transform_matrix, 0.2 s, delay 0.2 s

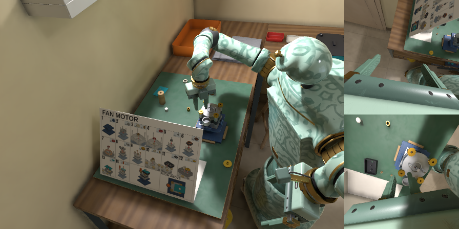R 463 -142 1023, 0 0 -100, -100 -7 0, 31. L 401 340 1135, 43 -26 -86, -50 -87 1, 110. Base. Camera 617 565 1728, -3 -70 -72, -98 15 -11
right matrix: 0.073 -0.997 0.000 0.463 -0.997 -0.073 -0.004 -0.142 0.004 0.001 -1.000 1.023; gripper: 0.031
left matrix: 0.751 -0.498 0.434 0.401 -0.427 -0.867 -0.256 0.340 0.504 0.007 -0.864 1.135; gripper: 0.110
base: 0.000 0.000 0.000

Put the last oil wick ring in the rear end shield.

right matrix: 0.074 -0.997 0.000 0.464 -0.997 -0.074 -0.004 -0.147 0.004 0.001 -1.000 1.031
